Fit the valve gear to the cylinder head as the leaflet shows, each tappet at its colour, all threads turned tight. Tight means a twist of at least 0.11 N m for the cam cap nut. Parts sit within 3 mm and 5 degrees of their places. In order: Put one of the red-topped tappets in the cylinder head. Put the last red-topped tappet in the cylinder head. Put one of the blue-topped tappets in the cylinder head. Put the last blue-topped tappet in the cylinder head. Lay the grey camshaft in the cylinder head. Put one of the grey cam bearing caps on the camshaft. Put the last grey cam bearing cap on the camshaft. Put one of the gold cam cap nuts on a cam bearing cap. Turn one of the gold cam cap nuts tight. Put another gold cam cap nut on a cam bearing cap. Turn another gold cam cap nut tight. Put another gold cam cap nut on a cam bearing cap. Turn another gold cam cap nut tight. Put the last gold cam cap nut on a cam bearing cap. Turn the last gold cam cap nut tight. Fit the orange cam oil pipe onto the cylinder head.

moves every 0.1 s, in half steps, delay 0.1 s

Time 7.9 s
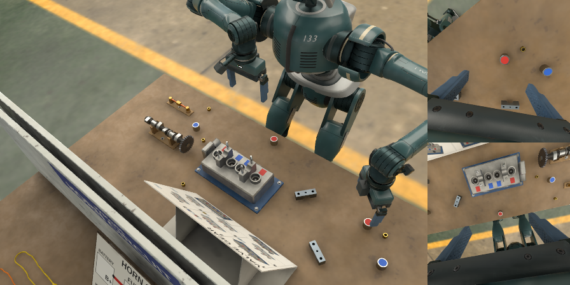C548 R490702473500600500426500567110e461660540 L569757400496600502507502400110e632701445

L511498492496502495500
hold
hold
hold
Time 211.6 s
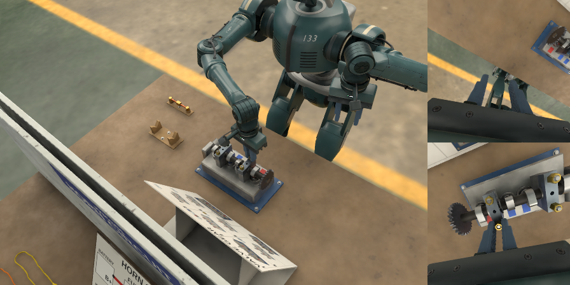C548 R488752449500600500440500580012e462697519 L558710442500600500409500542041e626688443

R500500500500608500500
R500500500502606499500
R500500500502608499500
R500500500501610502500
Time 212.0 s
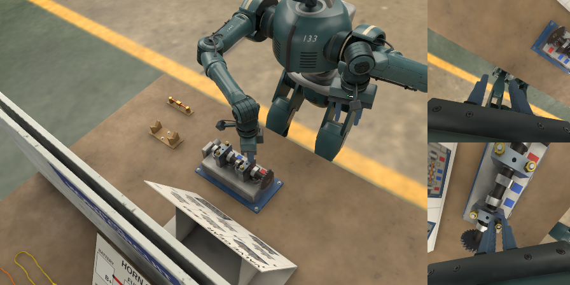C548 R488752449500600500516500599012e462695520 L558710442500600500409500542041e626689443

R500500500501608502500
R500500500502608499500
R500500500502608499500
R500500500503608500500
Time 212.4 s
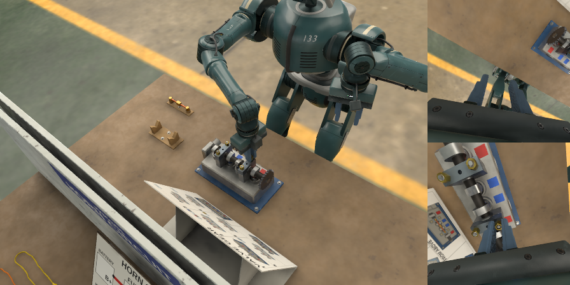C548 R488752449500600500583500556012e463694520 L558710442500600500409500542041e626689443

R500500500501608502500e507484500
R500502500501608502500
R500502500500606500500
R500502500500608500500
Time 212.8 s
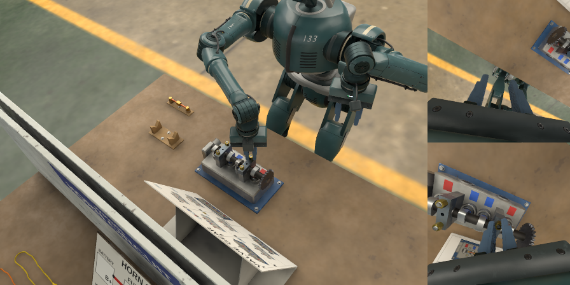C548 R488752449500600500598500479012e464691520 L558710442500600500409500542041e626689443

R500502500502610499500
R500502500502608499500
R500502500503608500500
R500502500503608500500
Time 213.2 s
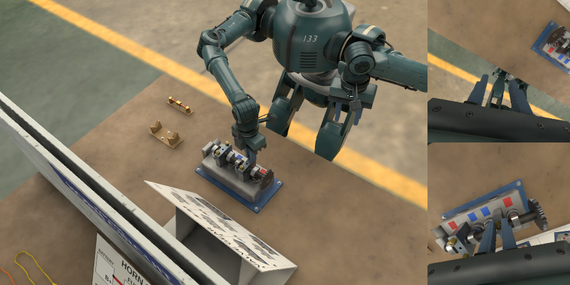C548 R488752449500600500553500415012e464689520 L558710442500600500409500542041e626689443

R500502500500608500500
R500502500500608500500
R500502500502608499500
R500502500503600500510
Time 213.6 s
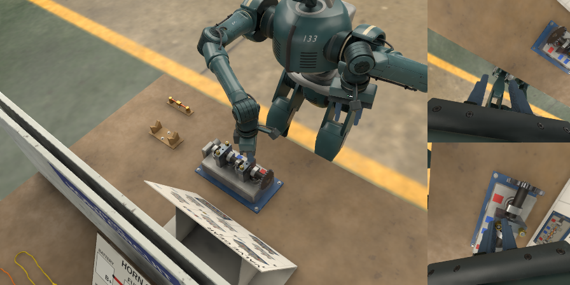C548 R488752449500600500476500403012e466687520 L558710442500600500409500542041e626689443

R500502500501564502500
R500500500500524500500
hold
R500498500500492500500
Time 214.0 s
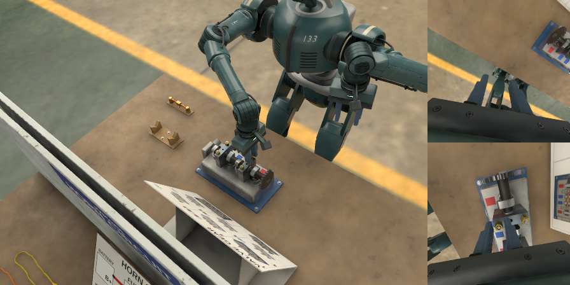C548 R488752449500600500433500426022e467685520 L558710442500600500409500542041e626689443

R500500500500454500500
R500500500500414500500e497506500
R500500500500396500500
R502500499499392498500
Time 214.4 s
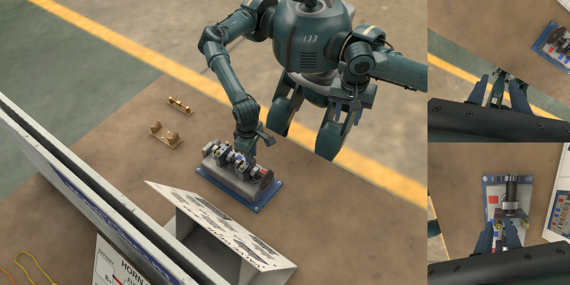C548 R488752449500600500461500408022e466686520 L558710442500600500409500542041e626689443

R500500500499392498500
R498500501500392500500
R500500500500392500500
R500500500498392501500
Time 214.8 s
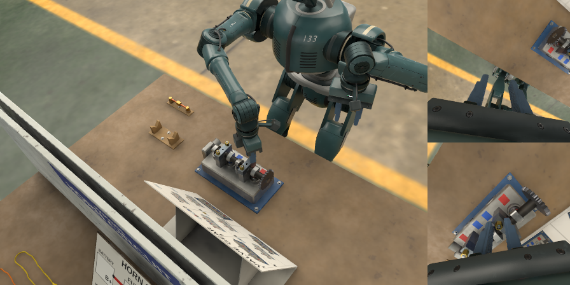C548 R488752449500600501539500408022e465689520 L558710442500600500409500542041e626689443

R500500500497392500500
R500500500499392498500
R500500500500394500500
R500500500500394500500
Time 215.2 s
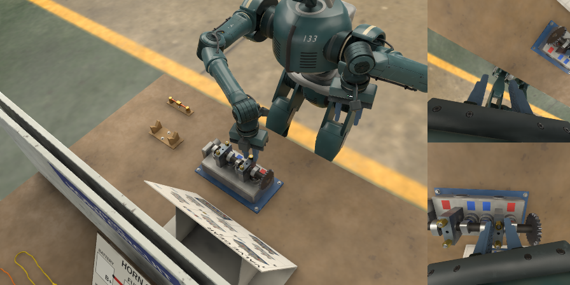C548 R488752449500600500593500464022e464692520 L558710442500600500409500542041e626689443

R500500500500392500500
R500500500500392500500
R500500500499392498500
R500502500499392498500
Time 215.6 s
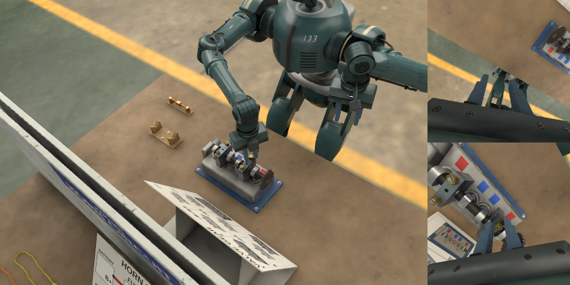C548 R488752449500600501591500542022e463694520 L558710442500600500409500542041e626689443

R500502500498392501500
R500500500498392501500
R500498500500392500500e500500500
R500500500500392500500
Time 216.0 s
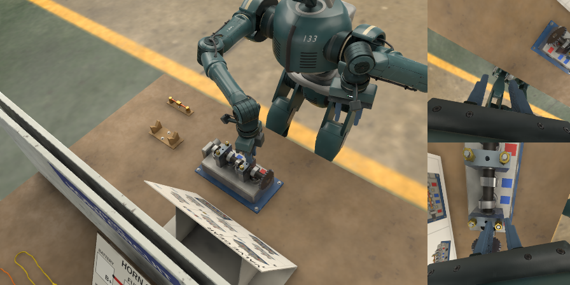C548 R488752449500600500532500595022e462696520 L558710442500600500409500542041e626689443

R500500500499392498500
R500500500500392500500
R499500498500394500500
R502500499500392500500
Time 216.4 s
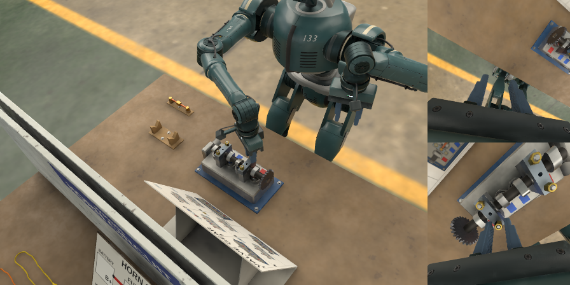C548 R488752449500600500454500589022e462697520 L558710442500600500409500542041e626688443

R500500500500392500500
R500500500500400500500
R500500500500436500500
R500500500500476500500
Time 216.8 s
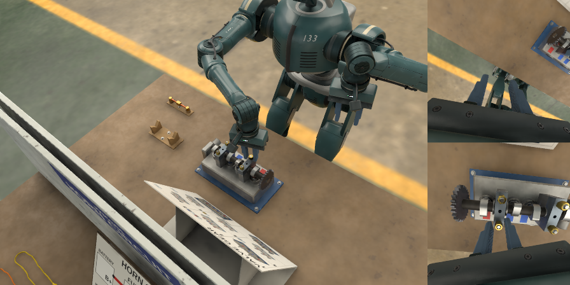C548 R488752449500600500405500531022e462698519 L558710442500600500409500542041e626688443

hold
R500500500500500500478
hold
hold
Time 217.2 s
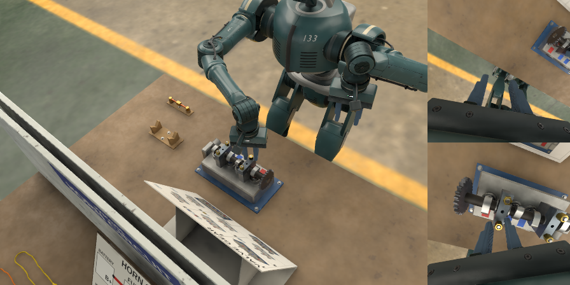C548 R488752449500600500402500520020e462698519 L558710442500600500409500542041e626688443

hold
hold
hold
R500500500500546500500
R500500500500590500500
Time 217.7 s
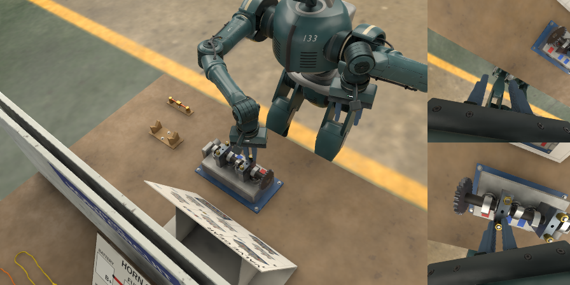C548 R488752449500600500402500520012e462698519 L558710442500600500409500542041e626688443

R500500500500606500500
R500500500500608500500
R500500500500610500500
R500500500500608500500
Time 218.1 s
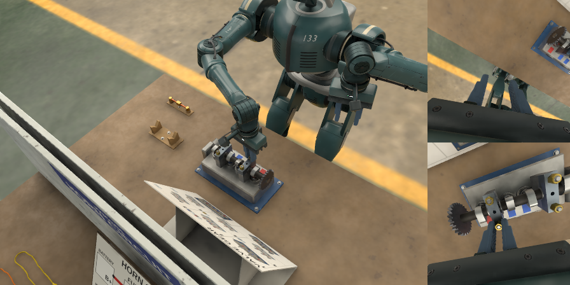C548 R488752449500600500440500580012e462697519 L558710442500600500409500542041e626688443

R500500500500606500500e503486500
R500500500502608499500
R500502500502608499500
R500502500500608500500
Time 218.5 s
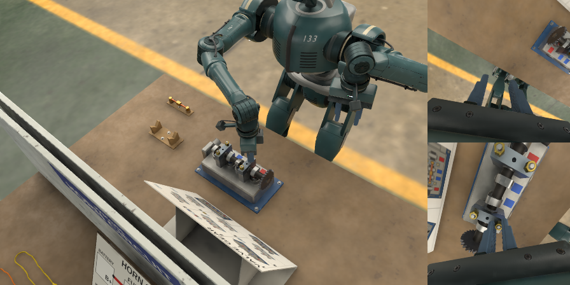C548 R488752449500600500517500599012e463695520 L558710442500600500409500542041e626689443

R500502500501608502500
R500502500503608500500
R500502500500608500500
R500502500500608500500
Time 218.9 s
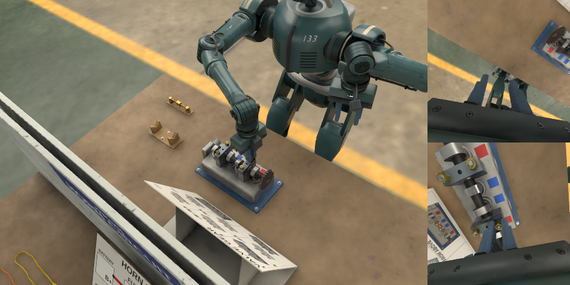C548 R488752449500600500582500557012e463694520 L558710442500600500409500542041e626689443

R500502500503608500500
R500502500503608500500
R500502500500608500500
R500502500500608500500
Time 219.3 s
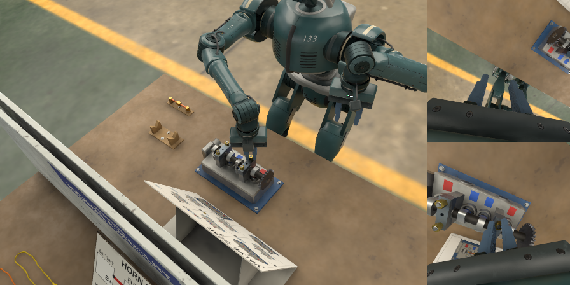C548 R488752449500600500598500479012e464692520 L558710442500600500409500542041e626689443

R500502500502608499500
R500502500502608499500
R500502500503608500500e510482500
R500502500503608500500
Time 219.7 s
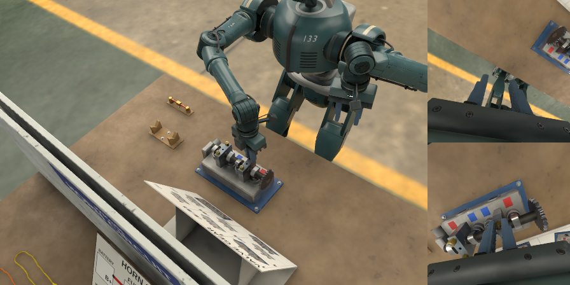C548 R488752449500600500553500415012e464690520 L558710442500600500409500542041e626689443

R500502500501608502500
R500502500501608502500
R500502500501608502500
R500502500500600500510
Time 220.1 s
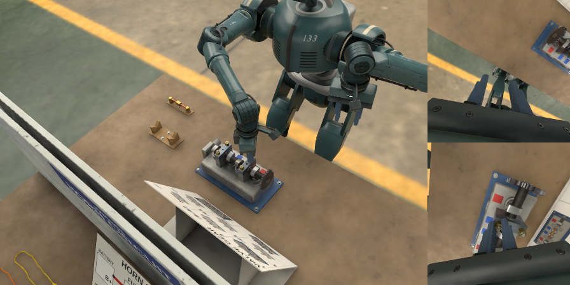C548 R488752449500600500475500403012e466686520 L558710442500600500409500542041e626688443

R500502500502562499500
R500500500500522500500
hold
R500498500500492500500
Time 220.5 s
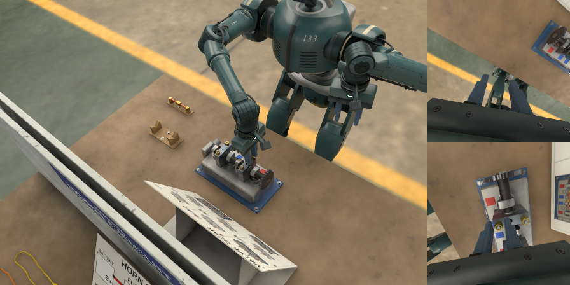C548 R488753449500600500433500426022e467685520 L558710442500600500409500542041e626688443

R500500500500456500500
R500500500500416500500
R500500500500396500500
R499500498500392500500
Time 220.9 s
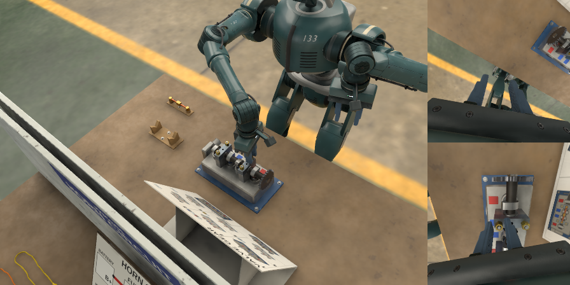C548 R488753449500600500460500408022e466686520 L558710442500600500409500542041e626688443

R500500500500392500500
R498500501500392500500
R500500500497392500500
R500500500497392500500
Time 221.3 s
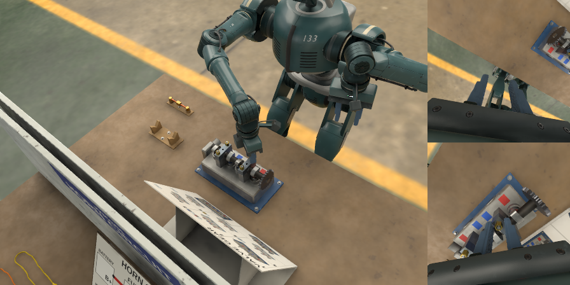C548 R488752449500600501539501408022e465689520 L558710442500600500409500542041e626688443

R500500500500392500500
R500500500500392500500
R502500499500392500500
R500500500500392500500
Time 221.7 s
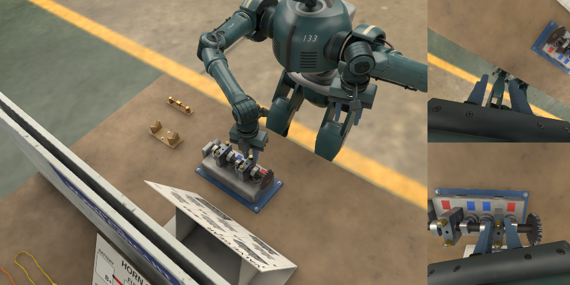C548 R488752449500600500593500464022e464692520 L558710442500600500409500542041e626688443

R500500500499390498500
R500500500499392498500
R500500500500392500500
R500502500498392501500
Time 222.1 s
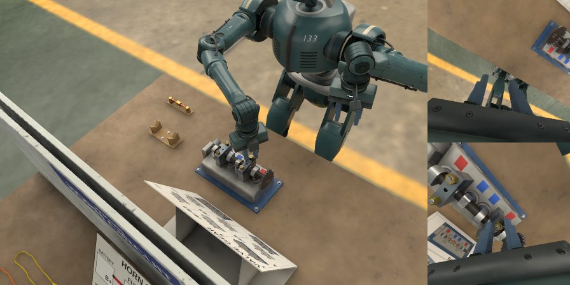C548 R488752449500600500591499542022e463694520 L558710442500600500409500542041e626688443

R500500500499392498500
R500500500499392498500
R500500500500392500500
R500500500500392500500
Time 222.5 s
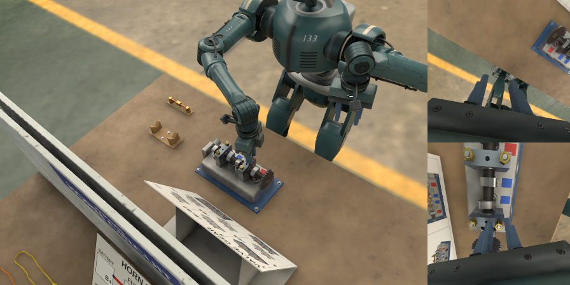C548 R488752449500600500532500595022e462696520 L558710442500600500409500542041e626688443

R500500500500394500500
R500500500499392498500
R500500500499392498500
R498500501498392501500
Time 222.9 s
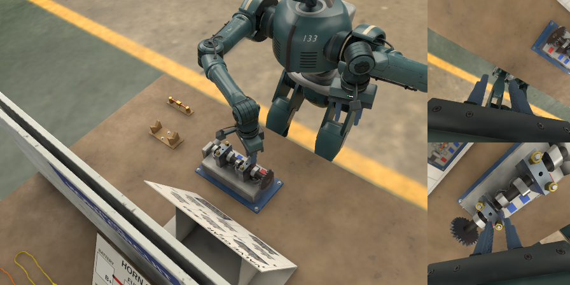C548 R488752449500600501454500589022e462698519 L558710442500600500409500542041e626688443

R500500500498392501500
R500500500500400500500
R500500500500436500500
hold
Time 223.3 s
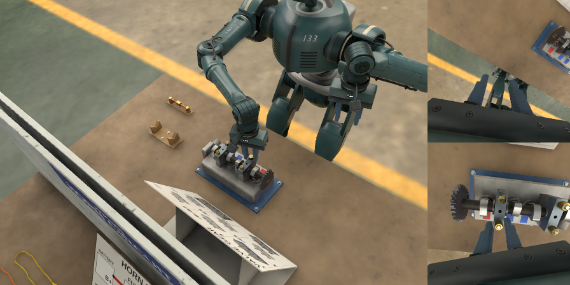C548 R488752449500600500405500530022e462699519 L558710442500600500409500542041e626688443

hold
R500500500500500500478
hold
hold
